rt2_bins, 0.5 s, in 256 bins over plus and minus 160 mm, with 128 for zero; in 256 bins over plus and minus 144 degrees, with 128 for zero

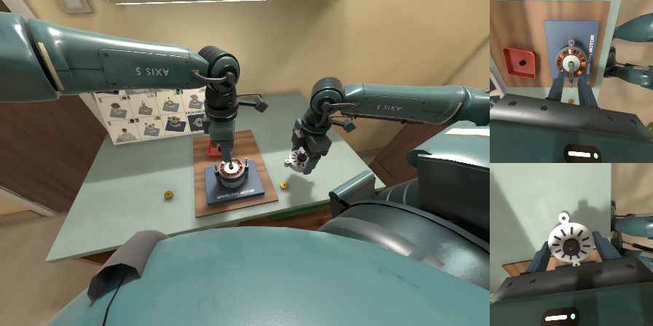R 304 -357 97, 1 -2 -100, -96 29 -2, 77. L 388 -148 159, 0 0 -100, -87 49 0, 26. Base. Head -29 50. Camera 96 -38 481, 56 -32 -76, -49 -87 0

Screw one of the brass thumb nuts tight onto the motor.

0 153 201 178 128 128 128 99 150 202 117 128 128 128 175 128 128 128 128 128
